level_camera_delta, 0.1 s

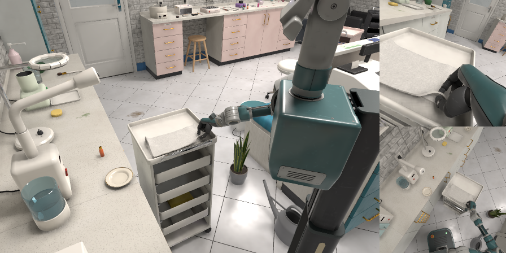R 43 779 1045, -42 90 -13, -51 -11 85, 0, tips 16 36 122, 17 54 123, 7 43 67, -10 41 59, -21 40 54. Camera 1610, -1 57 82, 100 1 0

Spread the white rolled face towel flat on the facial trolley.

R499501502t500502500i500497500m500500497r500501499l500500498
